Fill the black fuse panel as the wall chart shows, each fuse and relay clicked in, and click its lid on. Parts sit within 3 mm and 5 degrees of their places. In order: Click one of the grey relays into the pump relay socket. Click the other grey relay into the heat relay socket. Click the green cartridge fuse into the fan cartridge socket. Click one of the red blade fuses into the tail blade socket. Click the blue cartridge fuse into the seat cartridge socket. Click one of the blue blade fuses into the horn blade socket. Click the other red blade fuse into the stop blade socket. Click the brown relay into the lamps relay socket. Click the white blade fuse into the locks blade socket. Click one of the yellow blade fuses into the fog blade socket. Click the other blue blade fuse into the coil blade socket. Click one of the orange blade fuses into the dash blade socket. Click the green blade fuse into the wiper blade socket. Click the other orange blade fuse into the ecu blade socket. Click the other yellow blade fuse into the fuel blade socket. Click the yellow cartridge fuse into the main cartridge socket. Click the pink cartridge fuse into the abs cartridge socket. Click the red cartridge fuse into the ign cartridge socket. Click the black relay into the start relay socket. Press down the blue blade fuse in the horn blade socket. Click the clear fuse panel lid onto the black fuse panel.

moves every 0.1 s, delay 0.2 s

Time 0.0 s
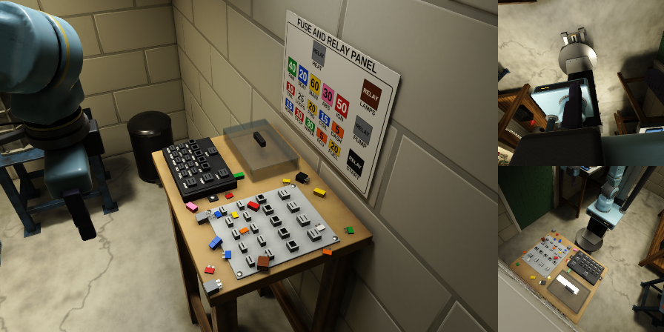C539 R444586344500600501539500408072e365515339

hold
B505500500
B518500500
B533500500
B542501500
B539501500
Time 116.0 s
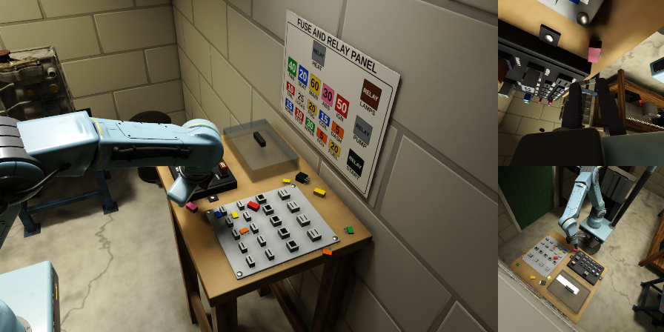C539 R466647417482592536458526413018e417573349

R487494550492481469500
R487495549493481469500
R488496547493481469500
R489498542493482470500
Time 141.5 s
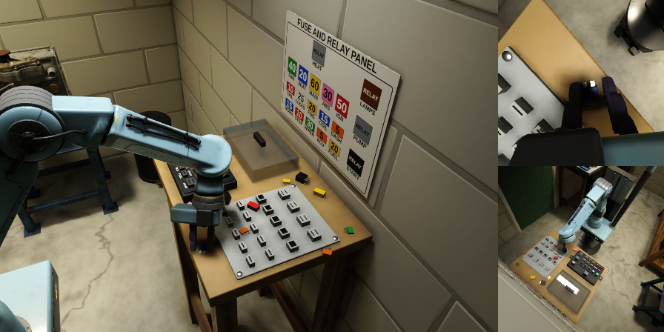C539 R478661379494589454401500513025e415578376

R499493500502481515500
R498495501502473521500
R497495501502469525500
R496497502503467527500
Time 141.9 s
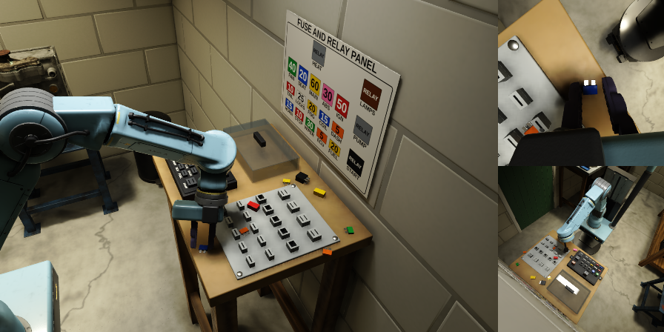C539 R479658379490588454401488498025e416578375

R496497501503467527500
R496497501503466527500
R496498501503467527500
R496499501503466527500
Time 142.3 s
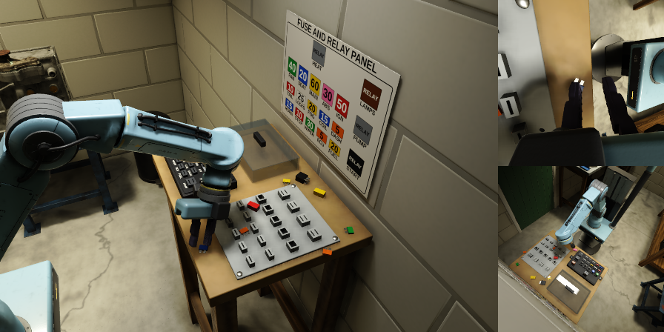C539 R477656379479584450429452449025e419580374

R496499501503466527500
R496498501502467527500
R496499501502467527500
R496499501503467527500
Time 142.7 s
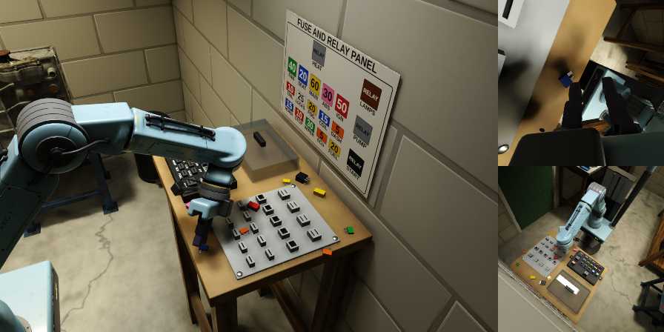C539 R475655380474577442486437423025e422583375

R497499501503467527500
R497500501503466527500e501501500
R497501501503466527500
R498501500503467527500
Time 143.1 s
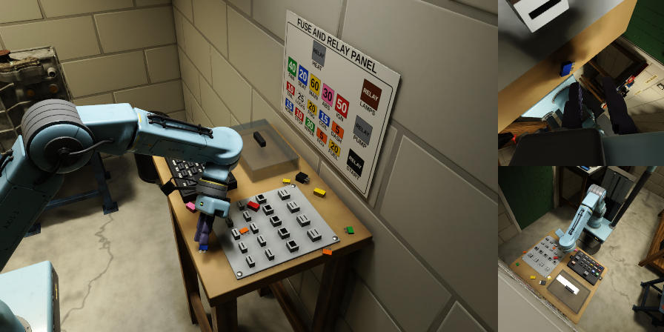C539 R474655380476569432548447430025e423585377

R498502502503467526500
R498503501503469525500
R499504501503472522500
R500506501502480516500
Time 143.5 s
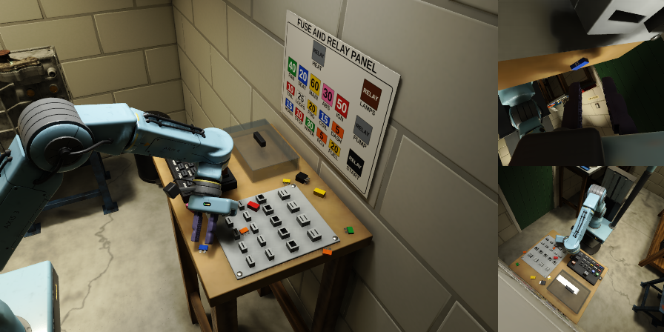C539 R473656381486565425591478464025e422584377

R500506500501487511500
R500507500
R500508500
R500507500500500500500
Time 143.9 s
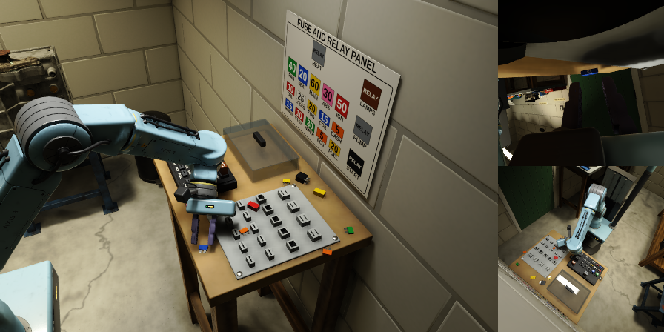C539 R472658381492565424599500490025e422583377

R500505500
R501502500
R502501500500500500475
R502501500
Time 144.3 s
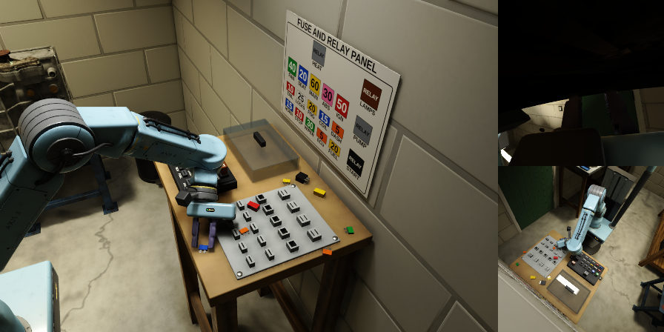C539 R472661381492564424599500490025e423584377

hold
hold
hold
hold
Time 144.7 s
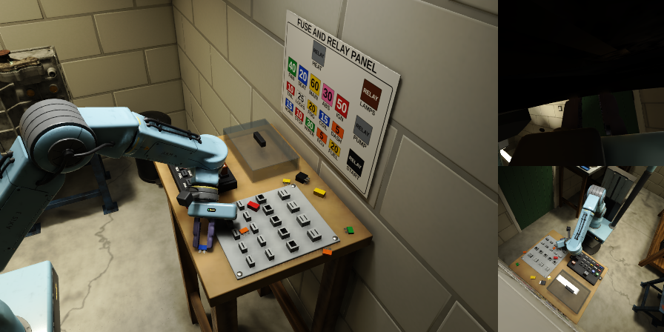C539 R473661381492564424599500490018e423585377

hold
hold
R500495500
R499487502502501499500
R498481509508505494500
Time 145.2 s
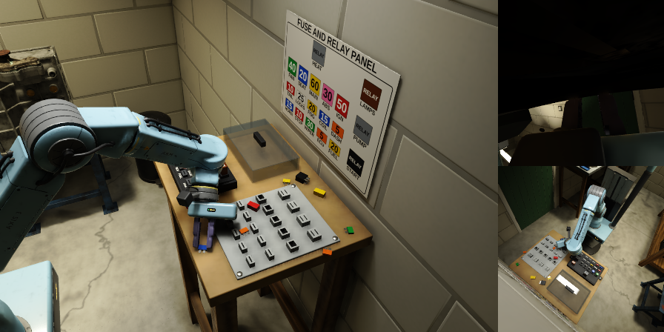C539 R473661381492564424599500490018e423585377

R496480518515509489500
R493481530521513485500
R490484541524515483500
R489487547526516482500
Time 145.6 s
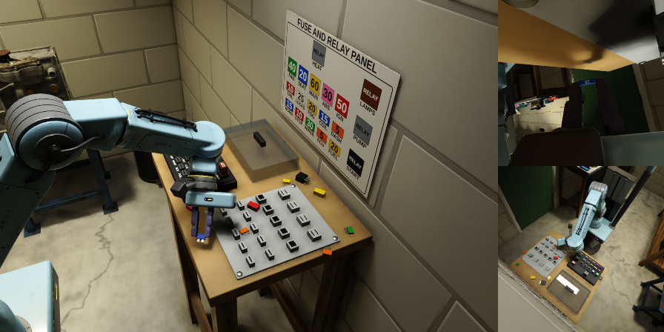C539 R472654385493573432598493483018e419580374

R489490549526516482500
R490491550526517482500e482487490
R490493551526516482500
R490494550526516481500
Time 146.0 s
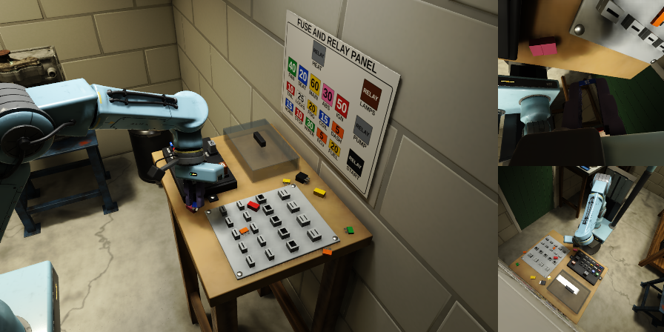C539 R468648404503593464587480456018e411573369

R490494550526516481500
R491495547525515482500
R492496543523514483500e475492511
R493498536521513485500e473494515
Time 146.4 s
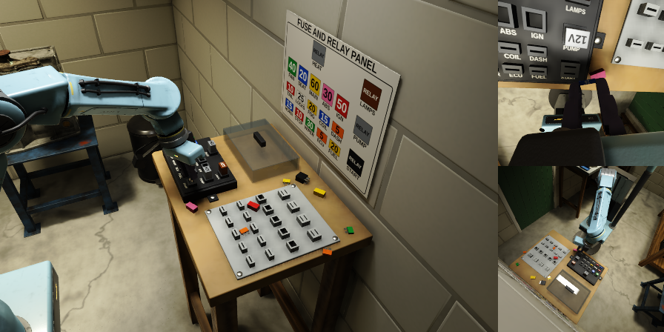C539 R464645423522597493570479431018e402568368

R495499529518511487500e478496514
R497500523516510488500
R498503517512508491500
R498508509509505494500
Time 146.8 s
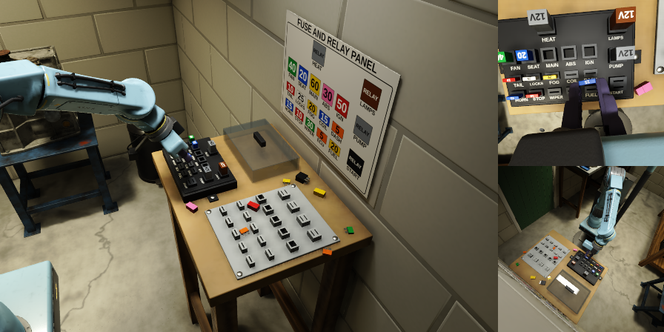C539 R461643440546587517550491414018e392566373

R499508503505503497500
R499504501
hold
hold
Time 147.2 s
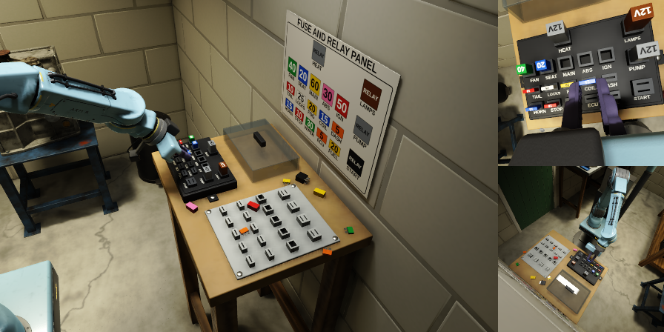C539 R460645446558578526540500408018e388566377

R500503500
R500507500
R500509500
R500508499
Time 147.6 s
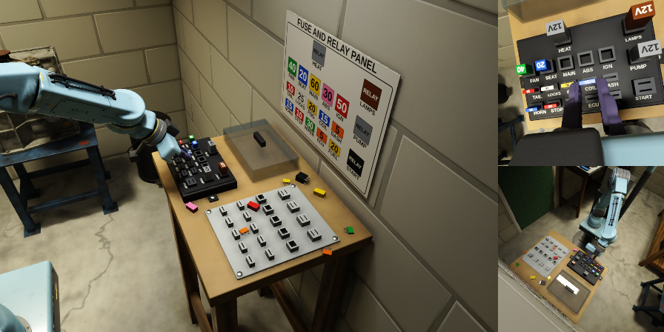C539 R460646446558577526540501408018e388566377

R500507500
R500506500
R500505500
R500506500
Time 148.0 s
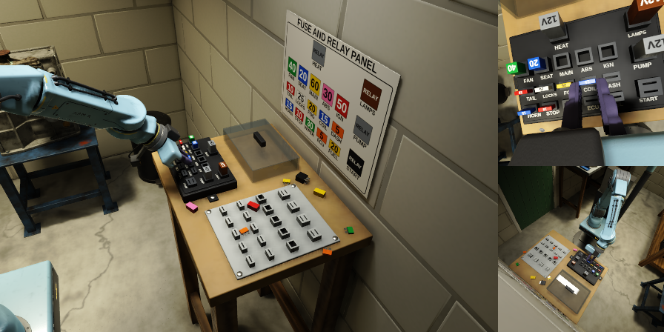C539 R460650446558577526540501408018e388567379

R500505500500500500500
R500505500
hold
hold
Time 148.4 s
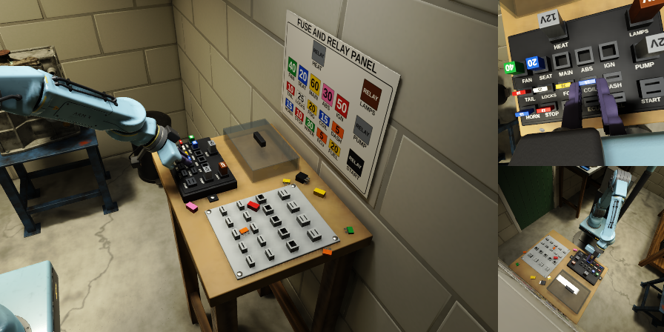C539 R460650446559577526540501408018e388567380

R500508500
R500511500499500502500
R501513500
R501516500498500503500
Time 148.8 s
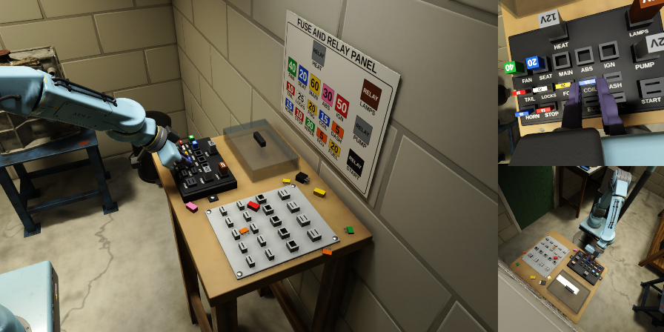C539 R460651446559576526540501408018e388567380

R501518500
R500517500499500503500
hold
hold
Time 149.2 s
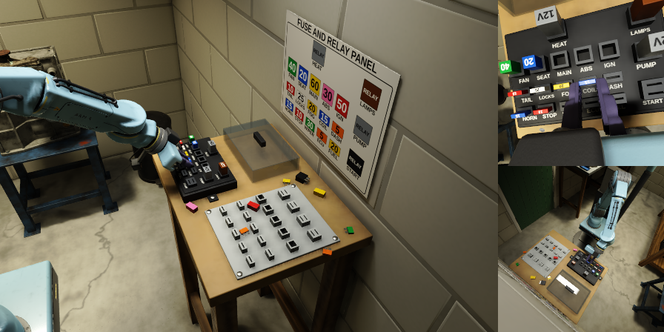C539 R460652446559576526540500408018e388567381

R500513500
R500508500499500503500
R500504500500500502500
R500501500
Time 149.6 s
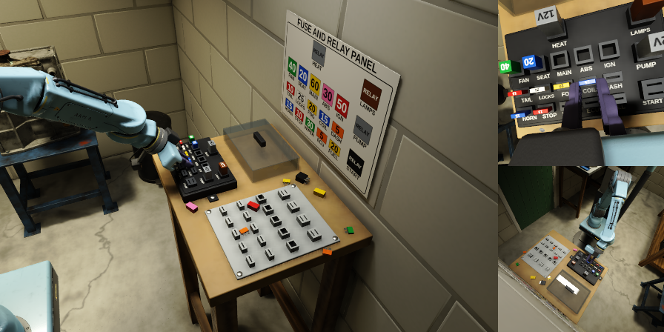C539 R460652446559577526540500408018e388567381

hold
hold
R500501500499500502500
R500500500498500504500
